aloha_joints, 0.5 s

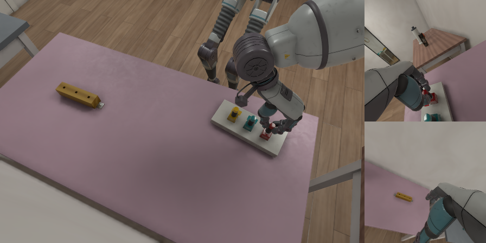R joints 105 64 -40 124 -106 102 -132, 625 -309 409, 0 0 -100, 100 0 0, 119, tips 21 -14 152, 30 130 154, 6 130 155. L joints 139 56 -128 109 79 -103 159, 632 434 90, -1 4 -100, 32 -95 -4, 7, tips 22 -43 152, 34 -72 154, 9 -70 154. Torso joints 407. Camera 1023 396 648, -37 -29 -88, -60 80 -1
[2.423, 0.976, -2.232, 1.911, 1.381, -1.800, 2.780, 0.06, 0.022, -0.043, 0.152, 0.034, -0.072, 0.154, 0.009, -0.070, 0.154, 1.837, 1.121, -0.706, 2.156, -1.852, 1.777, -2.296, 1.00, 0.021, -0.014, 0.152, 0.030, 0.130, 0.154, 0.006, 0.130, 0.155, 0.407]

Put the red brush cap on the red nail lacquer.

[2.420, 0.980, -2.234, 1.910, 1.375, -1.796, 2.776, 0.00, 0.024, -0.060, 0.147, 0.032, -0.062, 0.151, 0.008, -0.063, 0.150, 1.838, 1.119, -0.707, 2.155, -1.853, 1.778, -2.296, 1.00, 0.021, -0.014, 0.152, 0.030, 0.130, 0.154, 0.006, 0.130, 0.155, 0.407]
